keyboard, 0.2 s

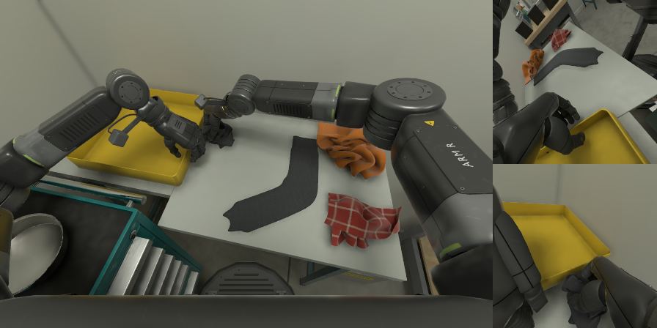R -117 501 451, -27 94 -21, -50 5 87, 0, tips 15 37 125, 21 49 125, 3 48 126, -12 47 122, -28 90 109. L -171 475 348, -17 98 10, -97 -18 16, 24, tips 16 -27 124, 21 -66 126, 4 -67 126, -12 -67 121, -27 -69 109. Base. Head 0 55. Camera 532, 0 83 56, 100 0 0

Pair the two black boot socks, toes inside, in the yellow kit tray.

L> a9 r17 w8 q1 l2 x1
